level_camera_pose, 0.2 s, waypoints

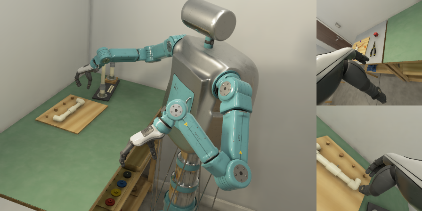R -297 850 1676, 0 100 0, -95 0 32, 38, tips 15 20 125, 21 73 126, 4 73 126. L 31 724 926, 0 100 0, 93 0 38, 96, tips 15 12 123, 21 -106 124, 4 -106 125. Base. Camera 988, 6 48 87, 99 -13 0
R426712669500600500405500532038t500500500i500500500m500500500 L508681481500600500593500538096t500500500i500500500m500500500 B500500500

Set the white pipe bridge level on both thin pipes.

R420721660500600500406500533038t500499500
